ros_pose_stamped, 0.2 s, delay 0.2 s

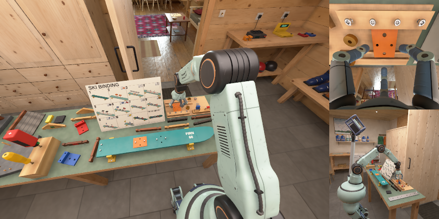R 586 28 48, 18 -1 -98, 50 86 8, 76, tips 0 -46 147, 40 23 147, -40 23 147. Base. Head -9 52. Camera 47 199 678, 61 -9 -78, -15 -99 0
pose: {position: {x: 0.5855, y: 0.0276, z: 0.0483}, orientation: {x: 0.260, y: 0.962, z: 0.020, w: 0.086}}
gripper: {position: 0.0762}
thumb: {thumb_x: 0.0000, thumb_y: -0.0461, thumb_z: 0.1470}
index: {index_x: 0.0399, index_y: 0.0232, index_z: 0.1466}
middle: {middle_x: -0.0399, middle_y: 0.0230, middle_z: 0.1466}
base: {forward: 0.0000, left: 0.0000, turn_left: 0.000}
head: {pan: -0.150, tilt: 0.901}

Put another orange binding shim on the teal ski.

pose: {position: {x: 0.5889, y: 0.0273, z: 0.0268}, orientation: {x: 0.260, y: 0.962, z: 0.020, w: 0.087}}
gripper: {position: 0.0769}
thumb: {thumb_x: 0.0000, thumb_y: -0.0462, thumb_z: 0.1469}
index: {index_x: 0.0405, index_y: 0.0236, index_z: 0.1464}
middle: {middle_x: -0.0404, middle_y: 0.0228, middle_z: 0.1465}
base: {forward: 0.0002, left: 0.0001, turn_left: 0.000}
